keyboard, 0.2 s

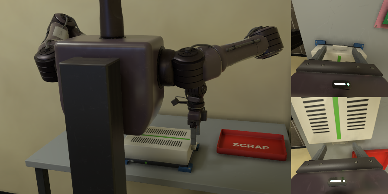R 189 563 1231, 0 100 0, 29 0 96, 86. L -111 562 1320, 0 100 -1, 29 1 96, 85. Base. Camera 1503, -1 30 95, 100 3 0

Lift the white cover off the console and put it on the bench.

R> d1 f25 w1 L> d4 f26 w1
